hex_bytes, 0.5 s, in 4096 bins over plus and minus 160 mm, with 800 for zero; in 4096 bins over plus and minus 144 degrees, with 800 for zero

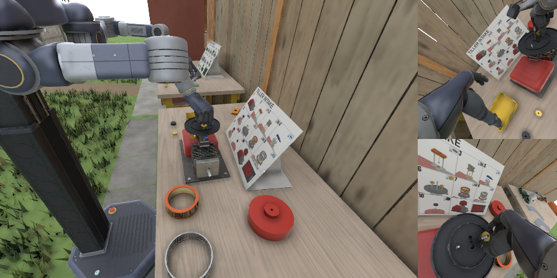R -16 385 676, 0 100 1, 84 0 -54, 13, tips 15 27 125, 15 67 126, 6 43 74, -10 40 66, -21 39 60. L -125 283 995, 0 100 0, -98 0 22, 94, tips 15 7 124, 24 -102 125, 6 -101 125, -10 -40 66, -21 -39 59. Base. Camera 606, 1 56 83, 100 -1 0

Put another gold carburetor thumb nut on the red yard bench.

80680D7EC7FF801657FFF8118A47CF81A74F7C58017FE7D68017FE7E08038017E08057FF7FE800800800067800800800800800800800800800800800800800800800800800800
